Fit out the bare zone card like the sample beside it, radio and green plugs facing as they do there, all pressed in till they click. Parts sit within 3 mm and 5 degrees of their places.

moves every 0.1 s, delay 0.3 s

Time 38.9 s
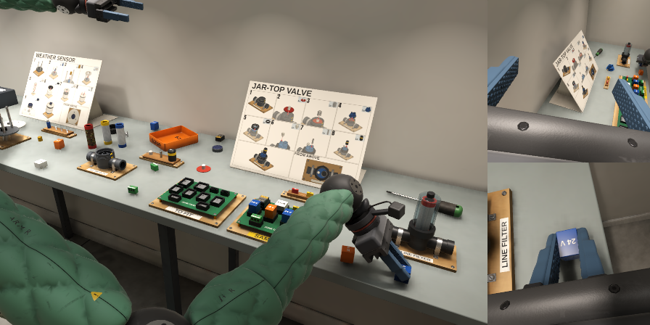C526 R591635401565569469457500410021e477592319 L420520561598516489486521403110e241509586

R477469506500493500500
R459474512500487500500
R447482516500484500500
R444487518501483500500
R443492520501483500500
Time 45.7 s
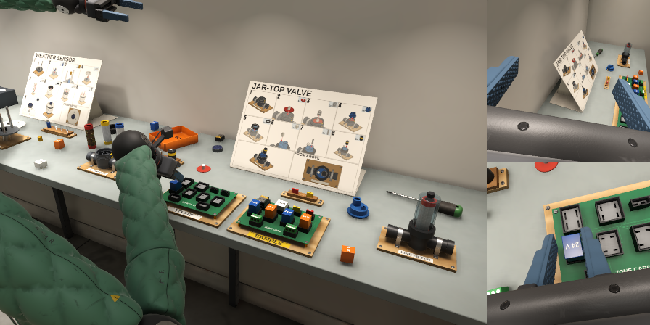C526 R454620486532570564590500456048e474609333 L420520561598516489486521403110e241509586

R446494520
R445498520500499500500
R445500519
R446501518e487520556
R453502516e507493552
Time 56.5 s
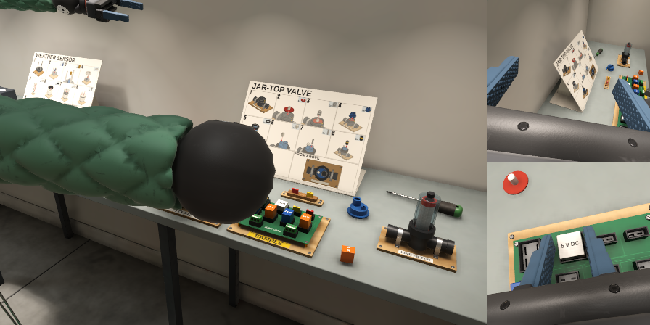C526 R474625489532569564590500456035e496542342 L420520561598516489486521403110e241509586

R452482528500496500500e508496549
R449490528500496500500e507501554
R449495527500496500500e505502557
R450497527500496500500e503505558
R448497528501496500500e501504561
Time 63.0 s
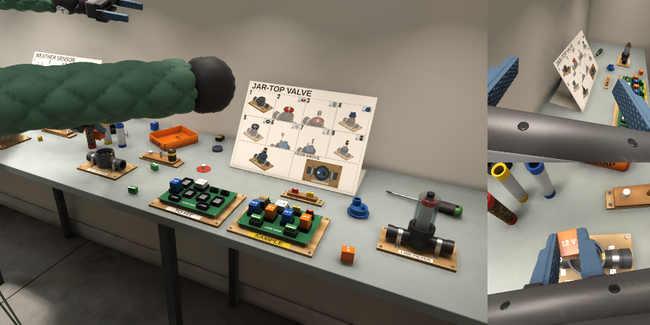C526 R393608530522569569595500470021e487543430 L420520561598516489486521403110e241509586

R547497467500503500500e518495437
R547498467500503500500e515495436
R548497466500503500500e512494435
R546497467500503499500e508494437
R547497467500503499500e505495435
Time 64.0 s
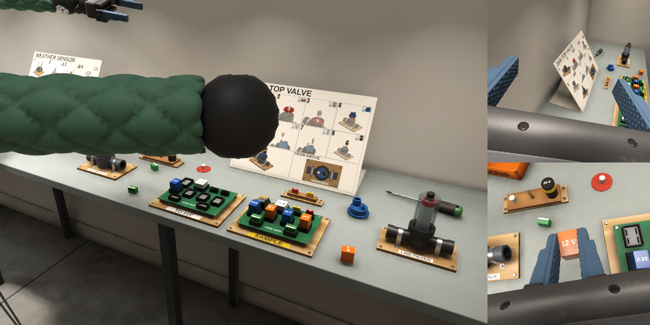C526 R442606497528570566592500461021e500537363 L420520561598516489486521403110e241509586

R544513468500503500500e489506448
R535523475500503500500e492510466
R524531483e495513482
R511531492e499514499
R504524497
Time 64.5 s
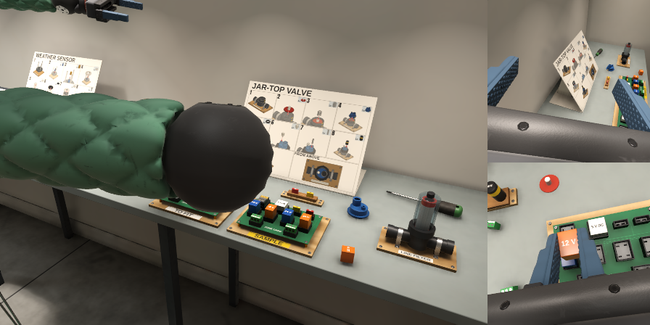C526 R464612482531569565590500456021e495538335 L420520561598516489486521403110e241509586

R498513500
hold
R499498499
hold
hold
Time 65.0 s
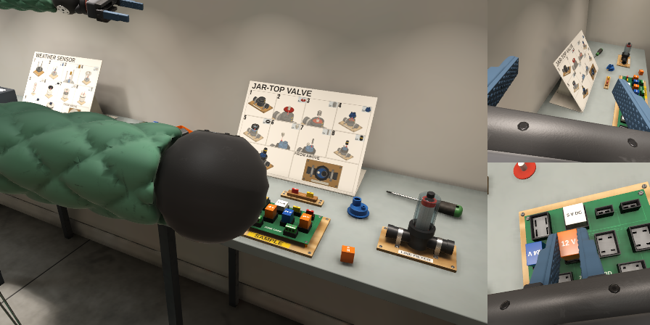C526 R467623480532570564590500456021e494543334 L420520561598516489486521403110e241509586

hold
R499499500
hold
hold
hold
R499502500
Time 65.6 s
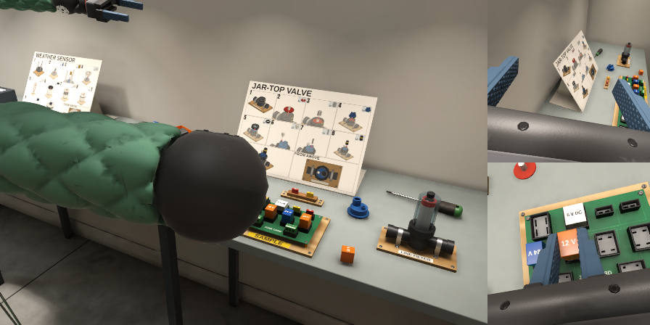C526 R467623480532570564590500456021e494543334 L420520561598516489486521403110e241509586

R499506500501501499500
R500508500
R500508500500500500500
R500510500
R500513501e503503510
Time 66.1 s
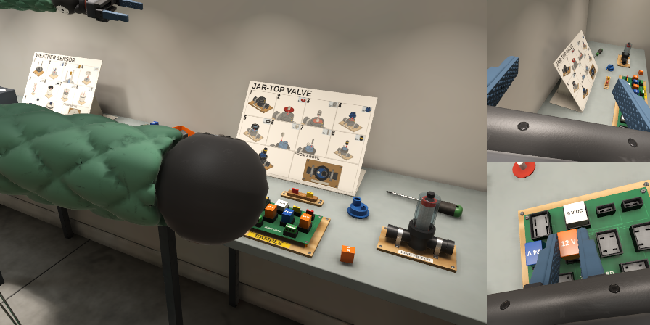C526 R467625480533569565589500455021e494545335 L420520561598516489486521403110e241509586

R501515502e503504512
R501517503e503506513
R501515503498500501500e503507510
R501514503e503507509
R500508501499500501500e502502507
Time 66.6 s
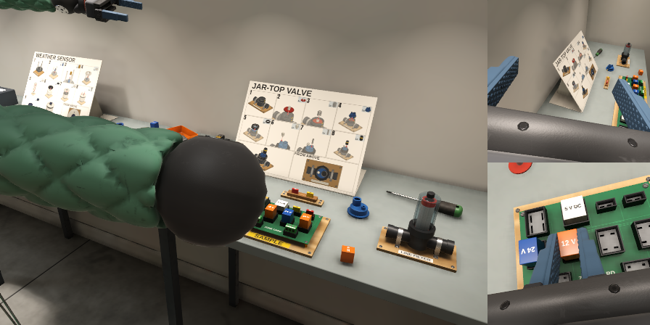C526 R467628480533568565589500455021e495546336 L420520561598516489486521403110e241509586

R499501499
R499500499
hold
hold
hold
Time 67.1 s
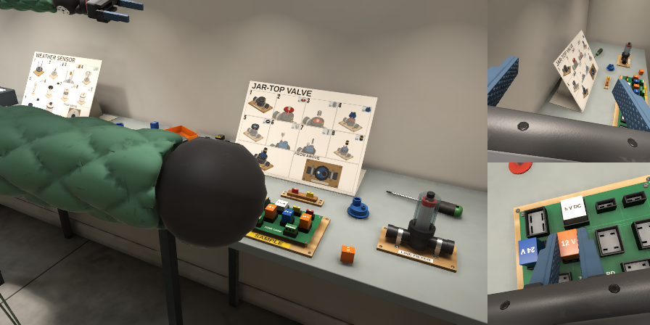C526 R467628480533569565589500455021e494546335 L421521561598516489486521403110e242509586

R499500500500500500510
R499500500500500500508
hold
hold
hold
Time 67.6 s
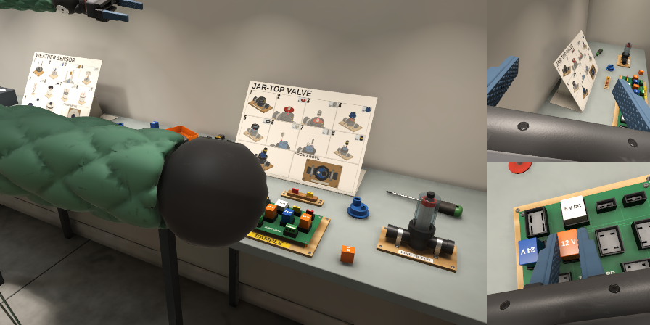C526 R467628480533569565589500455022e495546335 L420520561598516489486521403110e241509586

hold
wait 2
R499485499
R498472500500499500497
R494465506500493500500e501481499
R489470513501486499500e503481505
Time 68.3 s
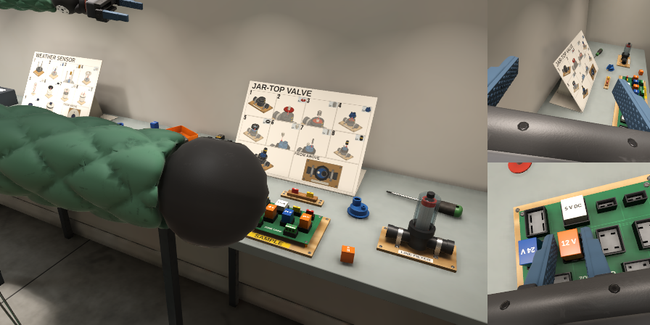C526 R467628480532569565589500455029e494545335 L420520561598516489486521403110e241509586

R484477521501482499500e504482513
R481485525501480500500e505484522
R479492527501480500500e507486526
R478494527501480500500e507484531
R477496527501480500500e507483535
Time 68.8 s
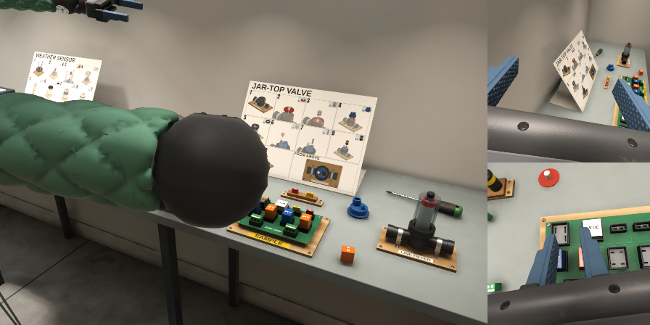C526 R462614486520568570596500474026e495536337 L420520561598516489486521403110e241509586

R478498527501480500500e506480540
R477499526501480500500
R477499526501480501500
R477501526501480501500
R477502526501480501500
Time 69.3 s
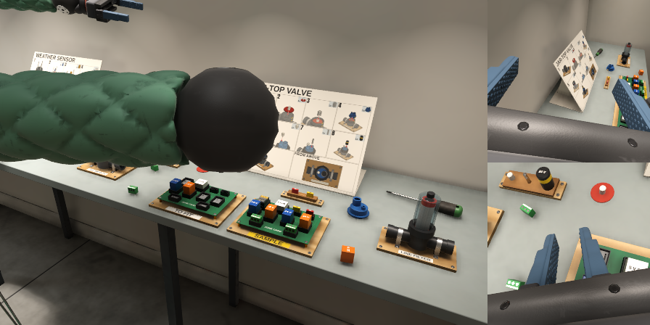C526 R451612501494567574600500509026e498527353 L420520561598516489486521403110e241509586

R480501522501483500500
R484500518501486500500
R486501515501487500500e472432579
R487500513501489500500e476452565
R487502511500490500500e484477548
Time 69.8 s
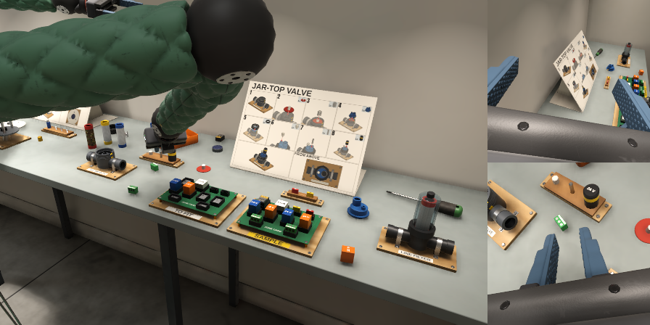C526 R441613514469566569591500541026e494502382 L420520561598516489486521403110e241509586

R490502509500491500500e489491536
R491502510500490500500e490495534
R488502513500489500500e490498536
R485504516501486501500e489501542
R486508514501488501500e490505539
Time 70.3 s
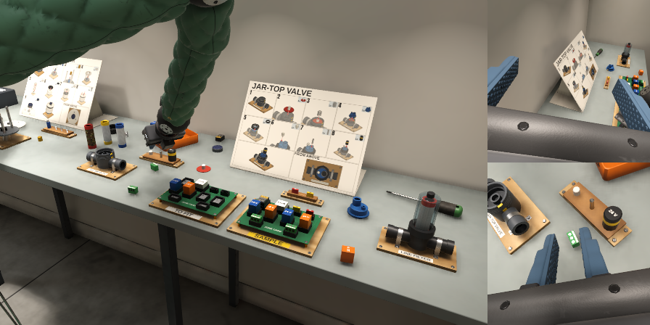C526 R435614521456565563582500557026e487489402 L420520561598516489486521403110e241509586

R491512508500492500500e495511529
R496510502500496500500e499512517
Re499507511
hold
hold
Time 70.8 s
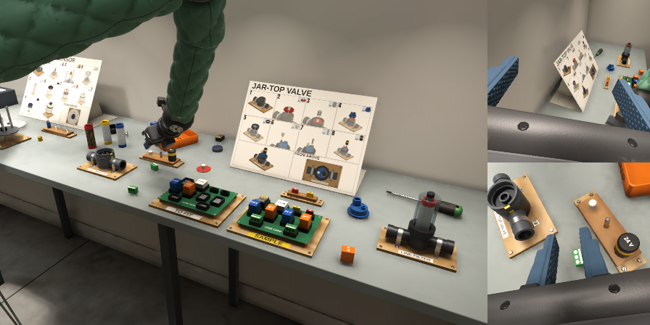C526 R429619527445564553570500571026e484490415 L420520562598516489486521403110e241509586

hold
hold
R500521500500499500500
R501540499500498500500
R501543498500498500500
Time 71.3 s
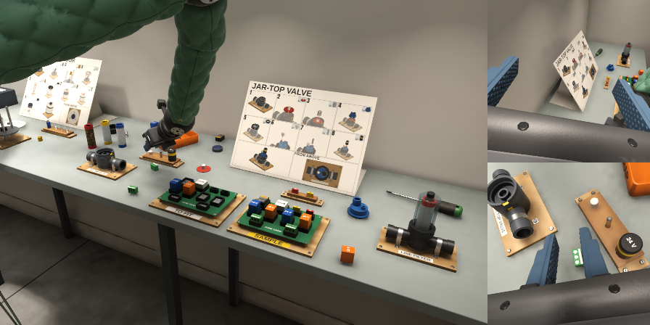C526 R429619527445564553569500572026e484490415 L420520561598516489486521403110e241509586

R502528499
R500512499
R499503498
hold
hold
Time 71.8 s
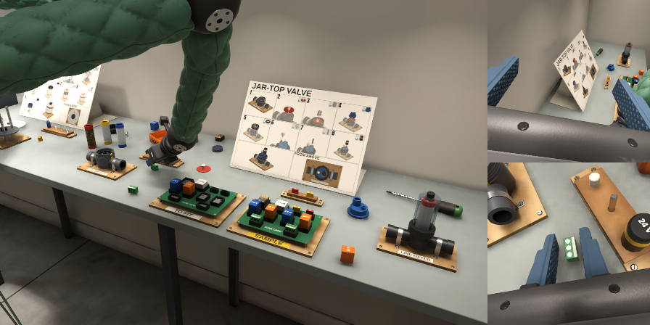C526 R430635528443564552568500574026e487503420 L420520561598516489486521403110e241509586

hold
hold
R501499498
R501499498
hold
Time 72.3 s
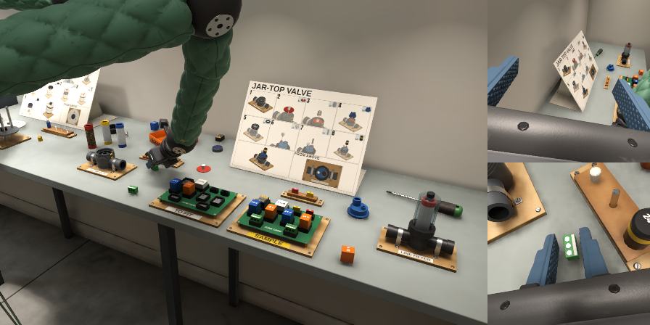C526 R429635528444564552568500573026e487504420 L420520561598516489486521403110e241509586

hold
hold
R500499498500500500474
hold
hold
R500498499
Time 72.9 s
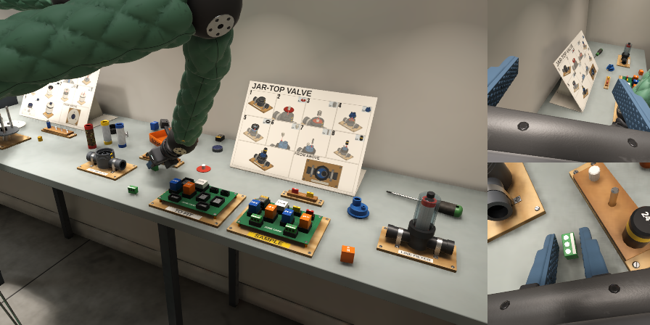C526 R430635527444564552568500573026e487504420 L420520561598516489486521403110e241509586

R500496499
R500484499e497492502
R500473498500501500500
R502468498500508500500
R504473497500515500500
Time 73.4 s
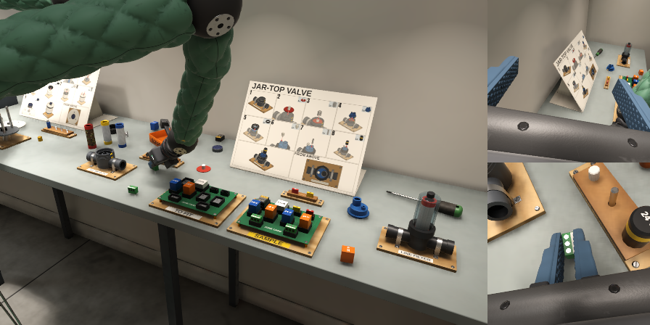C526 R430635527444564552568500573013e486502419 L420520561598516489486521403110e241509586

R507479495501519500500
R509482493501520500500
R511484491501520500500
R511486489500520500500e520547451
R511489488500520500500e520563447
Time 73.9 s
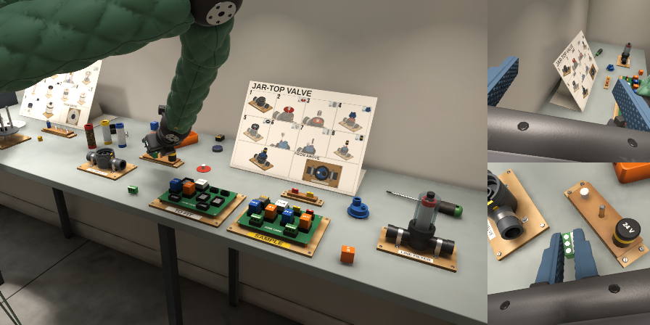C526 R432622526456564563582500558013e491501403 L420520561598516489486521403110e241509586

R511491485500519500500e515567450
R513492485501519500500e509558458
R514493485501520500500e504546469
R515493484501521500500
R514494484501520500500
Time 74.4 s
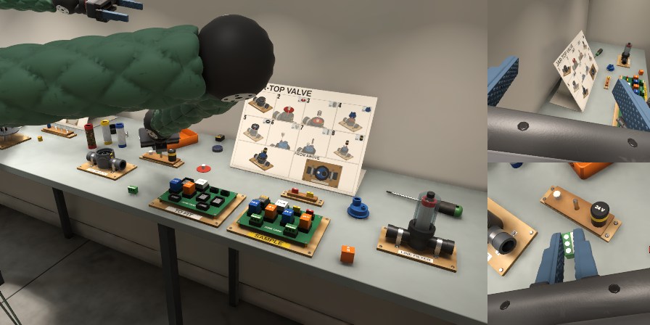C526 R438616521480565574596500526013e500529376 L420520561598516489486521403110e241509586

R514496483500520500500
R515497483500521500500e499519492
R514497482500521500500e499515495
R514497482500520500500e499512497
R514498482500520500500e499511500
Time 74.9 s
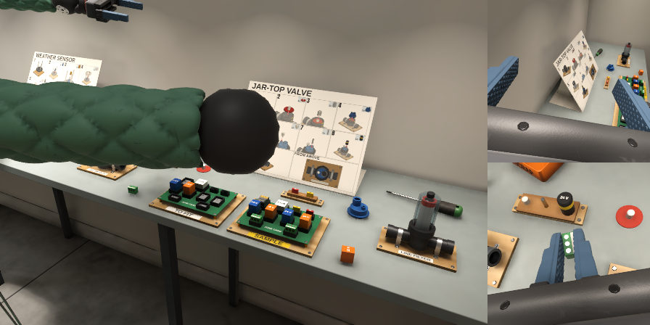C526 R445614513507564576600500491013e500544364 L420520561598516489486521403110e241509586

R514499482500520499500e500510502
R514500481500521499500e500511504
R514499481500520500500e500508504
R513499481500520500500e500508506
R513500480500521500500e500507509
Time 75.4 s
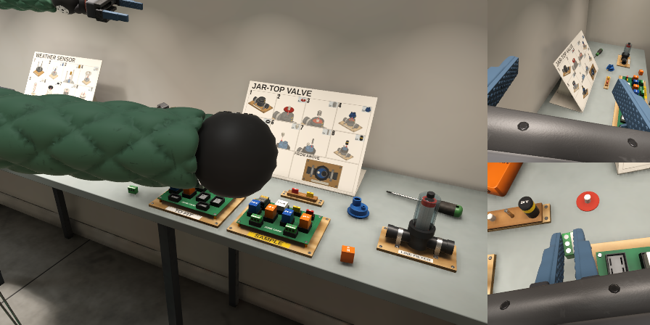C526 R453614504534564569590500456013e499549362 L420520561598516489486521403110e241509586

R513500480500521499500e501501512
R514500480500520500500e500499512
R513500480500520500500e500502511
R512501480500520500500e500507510
R512500480500520500500e499509510
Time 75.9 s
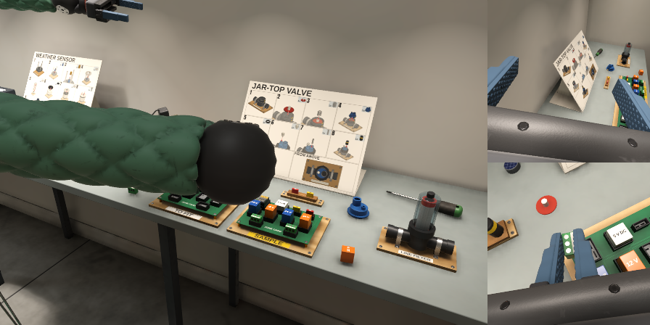C526 R460614495556564553569500427013e499550365 L420520561598516489486521403110e241509586

R513501479500521500500e500507509
R513501479500521500500
R512501479500520500500
R511501479499520500500e501496511
R510501479499520500500e502483516
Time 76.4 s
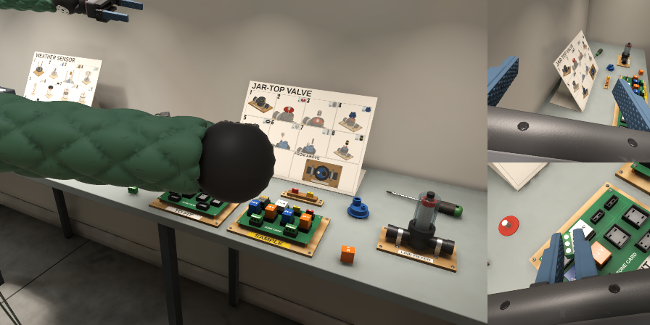C526 R467615485571564530539501408013e499553368 L420520561598516489486521403110e241509586

R511501479500521499500e502475520
R510502479500521500500e502473518
R510502479500520500500e501473517
R510502479500520500500e501474516
R510503479500520500500e500475514
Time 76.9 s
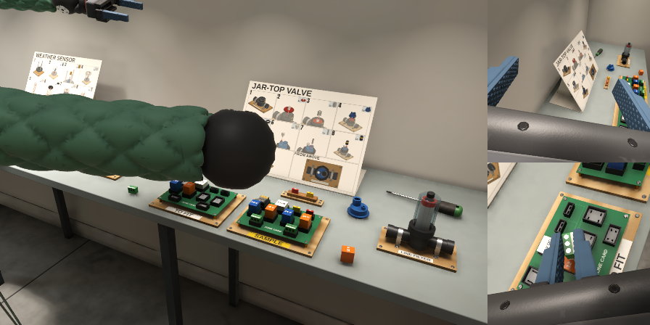C526 R472616475577564503504500400013e500546374 L420520561598516489486521403110e241509586

R509503479500521501500e499484512
R508505481500520501500e499498508
R506508483500518500500e500502506
R504513488500512500500e499498512
R502516494500505500500e499499513
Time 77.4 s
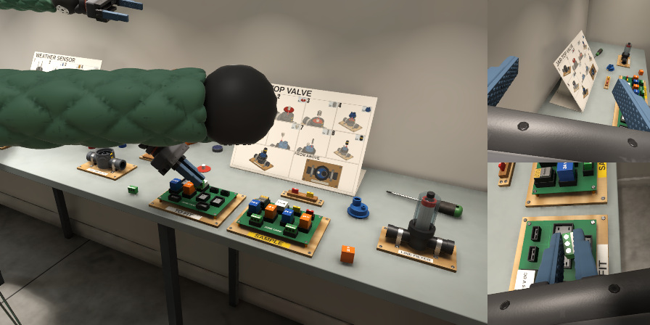C526 R477618465573564476469500405013e500536379 L420520561598516489486521403110e241509586

R501512497
R500506498
hold
hold
hold
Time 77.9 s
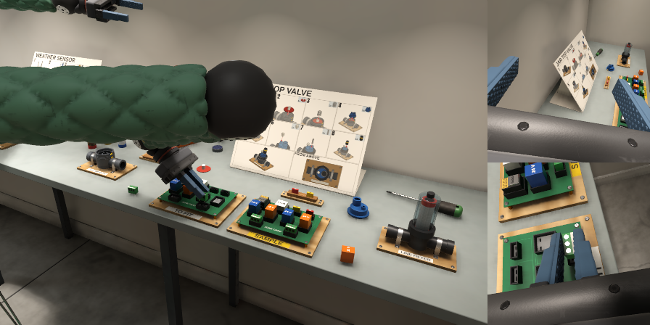C526 R479625461569564466455500411013e500536381 L420520561598516489486521403110e241509586

hold
R500502499
R500506499
R500509499
R500509499
R501510499
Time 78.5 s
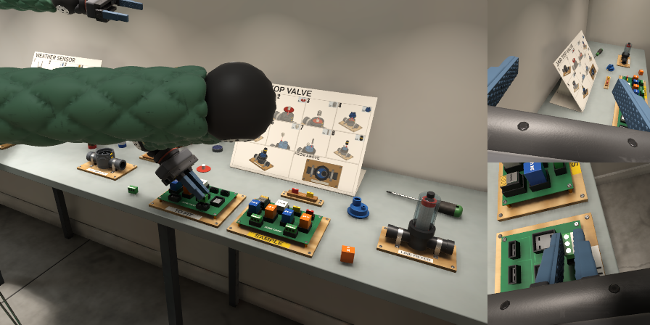C526 R479626461569564466455500410013e500536382 L420520561598516489486521403110e241509586

R502513498
R503514497500500501500
R504516497501500502500
R504514497
R503512497
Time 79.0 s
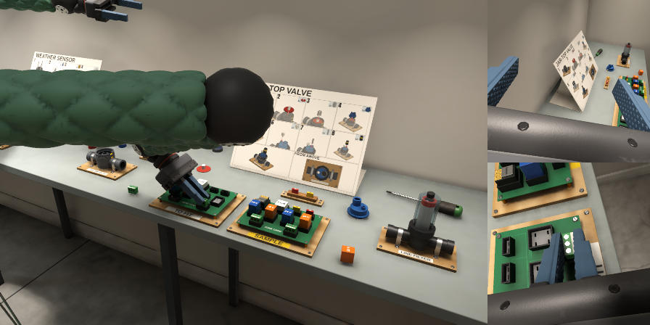C526 R479629461569563465455500410013e500539383 L419520561598515489486521403110e241509586

R502507498
R501501498500500501500
R500500498
hold
hold
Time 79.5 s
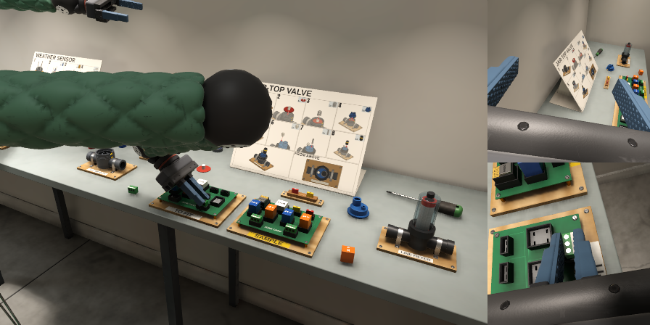C526 R479630461569564465455500411013e500539383 L420521561598516489486521403110e242509587

hold
R500500499501500500510
R500500499501500500508e500499505
hold
hold
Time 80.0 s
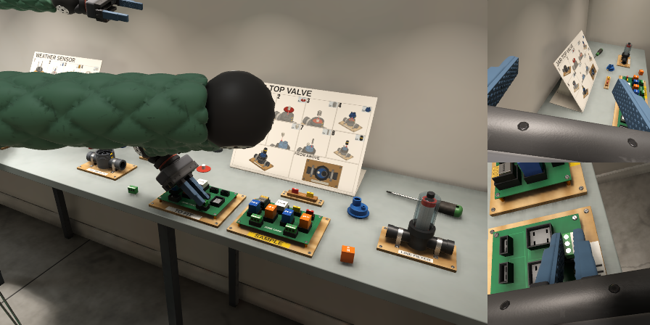C526 R479630461568564465455499411013e500539383 L420520561598516489486521403110e241509586

hold
hold
hold
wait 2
R500499498
hold
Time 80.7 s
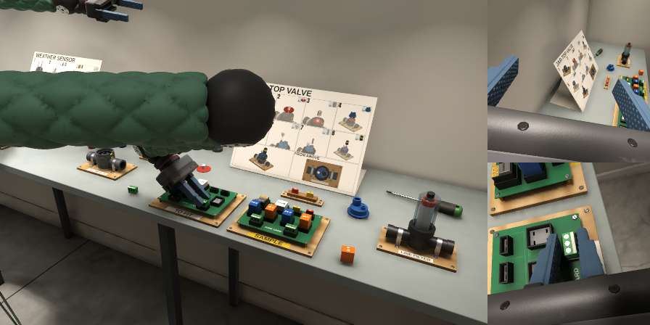C526 R479630461568564466455500411021e500539383 L420520561598516489486521403110e241509586

hold
R499499499
hold
R500492499
R502480499500499500500
R508473501500495500500
R517477503500488501500
R525484505501483502517e500479477
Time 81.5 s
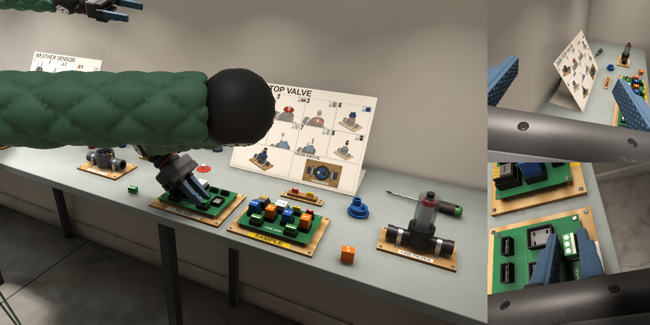C526 R479626461569564466456500410021e500537382 L420520561598516489486521403110e241509586

R530489506501481502500
R531492507501481502500
R532494507500480502500
R531496507500480502500
R530496507501481502500e497494473
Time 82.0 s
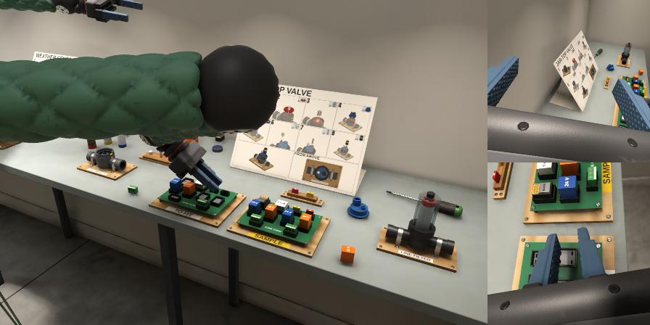C526 R491619465573567486481500402038e500528369 L420520561598516489486521403110e241509586

R529497507501481502500e496494476
R530497507500481501500e497496475
R530499507500480501500e496501477
R529498507500480502500e496509472
R529500507500480502500e496514473
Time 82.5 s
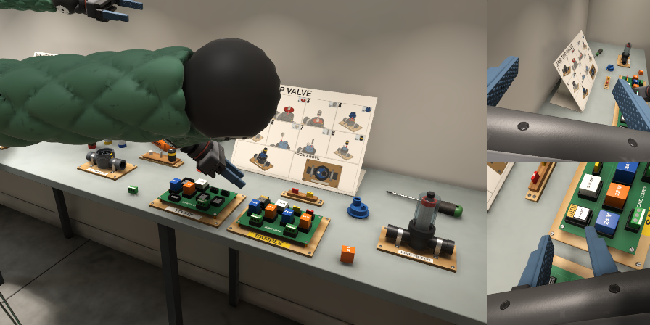C526 R507618469572569511516499401038e498524353 L420520561598516489486521403110e241509586

R529498506500481502500e496508479
R529499507500481502500e496503484
R528499507499481502500e497509487
R528498508499481501500e498511488
R528498506499481501500
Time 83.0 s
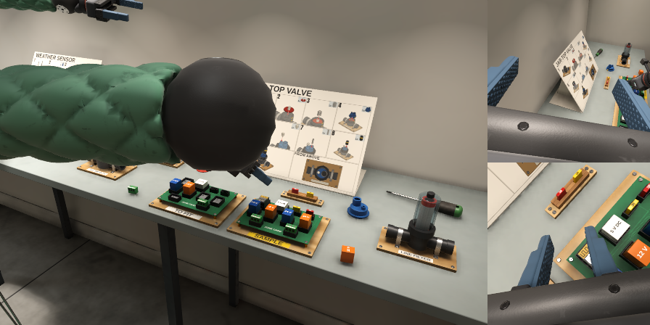C526 R522618473561572533548500412038e495527339 L420520561598516489486521403110e241509586

R528501506499480502500
R528498507499480502500e501500504
R526499506499481501500e502501507
R527499505499481501500e503501510
R526498505498482501500e504502513
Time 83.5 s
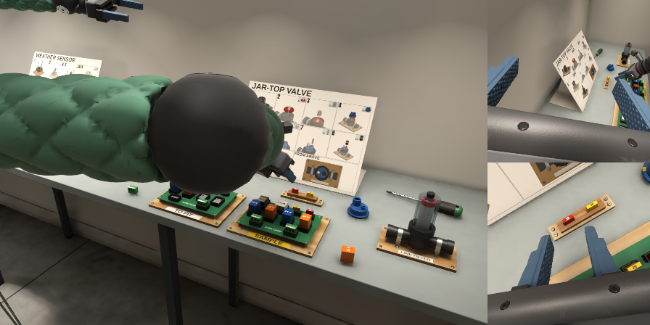C526 R537618477545574550575500433038e494529333 L420520561598516489486521403110e241509586

R524498505498483501500e505505516
R520498504499484500500e505505516
R515497503499488500500e505502517
R508497502500493500500
R502498501500497500500
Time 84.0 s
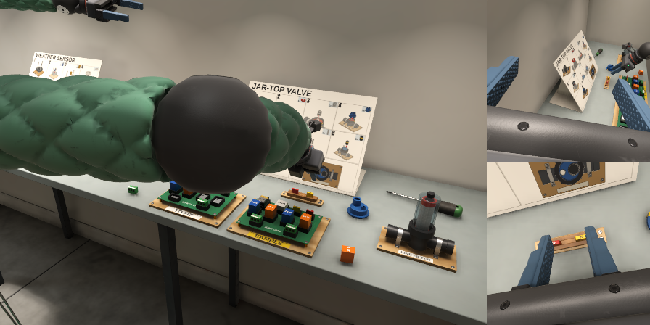C526 R551618480526576559591500459038e495530336 L420520561598516489486521403110e241509586

hold
hold
hold
hold
hold
R497498501
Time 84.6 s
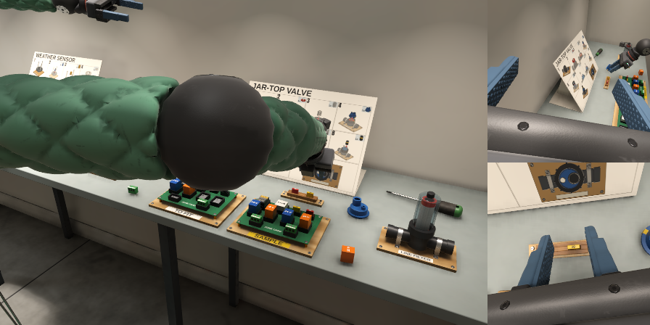C526 R553618480522576561594500465038e495530337 L420520561598516489486521403110e241509586

hold
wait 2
R499506500503502498494
R499513500507505496500
R499520500509507496500
R500522501510507495500
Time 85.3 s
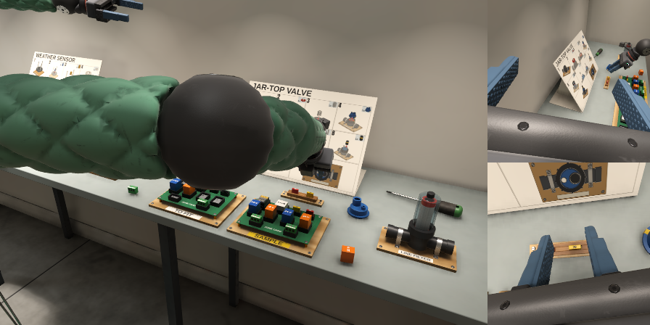C526 R553618481523576561594500465038e495530337 L420520561598516489486521403110e241509586

R500523502509506496500
R498523500e502523507
R498517500e503513511
R499508500e503505511
Re502502508
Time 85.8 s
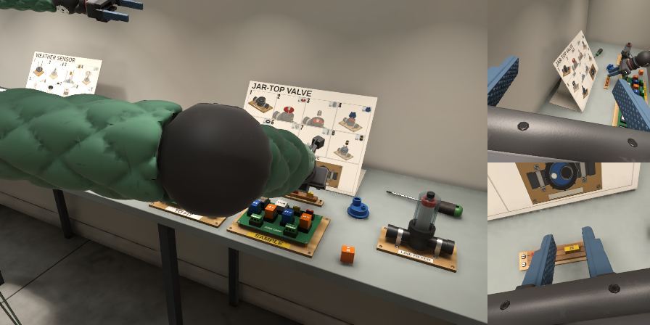C526 R553629481534565568589500455032e495540335 L420520561598516489486521403110e241509586

hold
hold
hold
R498498500500500500469
hold
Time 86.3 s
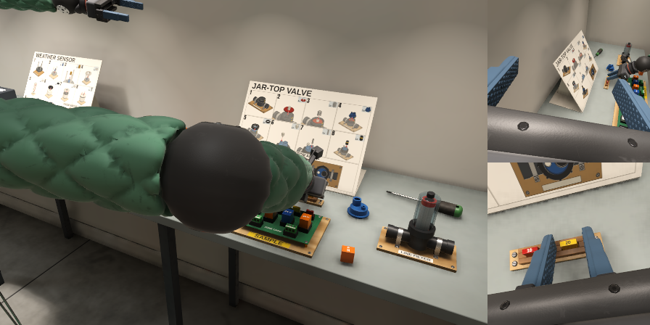C526 R553633481534565568589500455032e495542336 L420520561598516489486521403110e241509586

hold
hold
R499497500
R499486500
R496472500e502488503
R483464501e499487497
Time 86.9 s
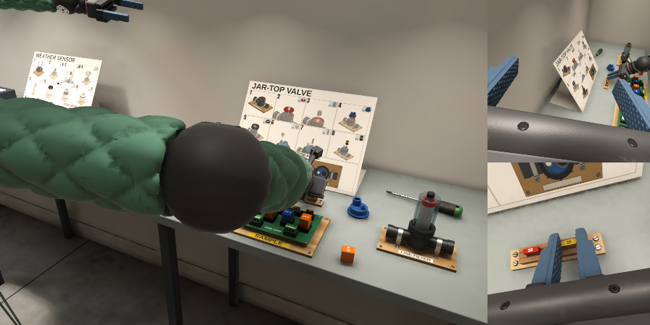C526 R553633481534565568589500455018e495541336 L420520561598516489486521403110e241509586

R466464501e497492490
R452475502e497500490
R443483503e498505491
R441494503e497509496
R440498504e499511498
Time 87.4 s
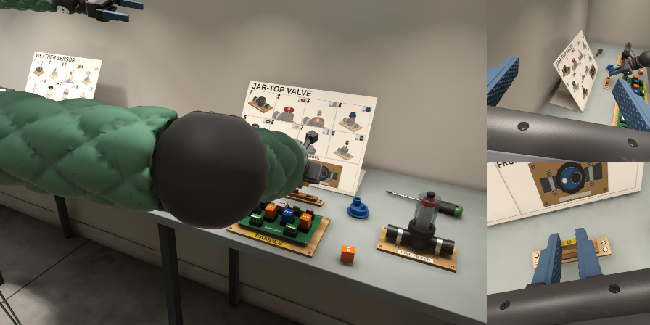C526 R545620481535565568589500455018e493537329 L420520561598516489486521403110e241509586

R440501503e500512501
R440502503e501511503
R440503503e503509509
R440504504e504511511
R444506503e504513514
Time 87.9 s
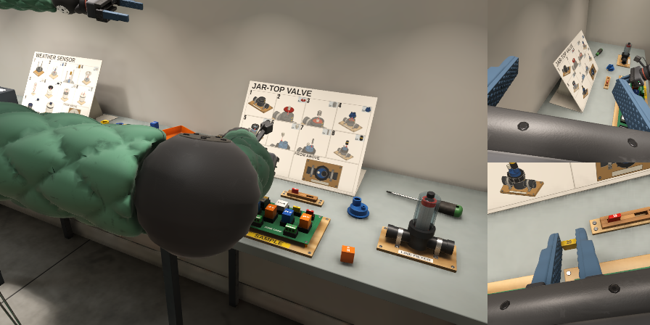C526 R515618483535565568589500455018e491542325 L420520561598516489486521403110e241509586

R449506502e505510514
R464510501
R478514501
R492508501
R497504499
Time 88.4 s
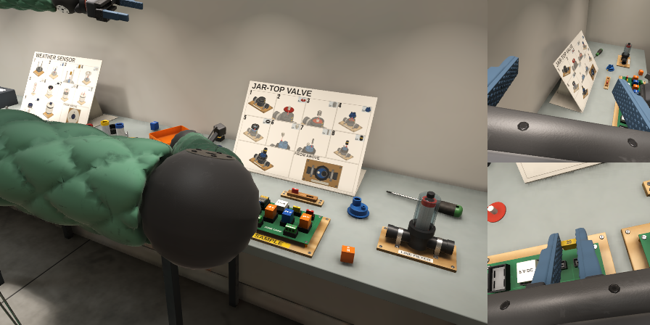C526 R487621484535565568589500455018e493548329 L420520561598516489486521403110e241509586

hold
hold
hold
hold
hold
